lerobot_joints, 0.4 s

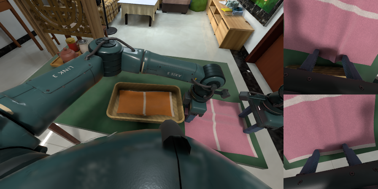R joints 91 75 -108 113 -97 75 -48, 385 -355 14, 0 -1 -100, 100 -3 0, 60. L joints 83 -8 -98 78 -96 81 -5, 385 -129 14, 0 0 -100, -100 3 0, 61. Torso joints 285. Base. Head 12 52. Camera 102 16 456, 60 13 -79, 21 -98 0
{"right_j1.pos": 90.6, "right_j2.pos": 74.6, "right_j3.pos": -107.6, "right_j4.pos": 113.5, "right_j5.pos": -97.2, "right_j6.pos": 74.5, "right_j7.pos": -48.4, "right_grip.pos": 55, "left_j1.pos": 82.7, "left_j2.pos": -8.1, "left_j3.pos": -98.3, "left_j4.pos": 78.3, "left_j5.pos": -95.7, "left_j6.pos": 81.5, "left_j7.pos": -4.6, "left_grip.pos": 56, "t1.pos": 284.7, "forward.pos": 0.0, "left.pos": 0.0, "turn_left.pos": 0.0, "pan.pos": 12.0, "tilt.pos": 52.0}

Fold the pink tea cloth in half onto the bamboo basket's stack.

{"right_j1.pos": 90.5, "right_j2.pos": 74.4, "right_j3.pos": -107.8, "right_j4.pos": 113.2, "right_j5.pos": -96.9, "right_j6.pos": 74.7, "right_j7.pos": -48.5, "right_grip.pos": 54, "left_j1.pos": 82.6, "left_j2.pos": -8.1, "left_j3.pos": -98.3, "left_j4.pos": 78.3, "left_j5.pos": -95.7, "left_j6.pos": 81.4, "left_j7.pos": -4.6, "left_grip.pos": 52, "t1.pos": 284.3, "forward.pos": 0.0, "left.pos": 0.0, "turn_left.pos": 0.0, "pan.pos": 12.0, "tilt.pos": 52.0}
